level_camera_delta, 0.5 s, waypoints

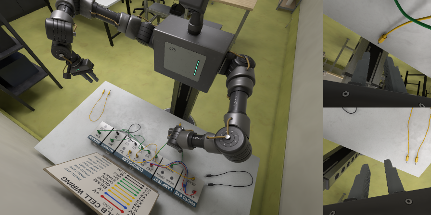R -357 597 552, 27 96 6, -96 27 -2, 26. L 142 854 380, 24 72 65, -97 18 16, 26. Base. Camera 946, 2 84 53, 100 -3 0

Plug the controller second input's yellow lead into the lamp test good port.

R500500500 L498535519509522518500 B500500500
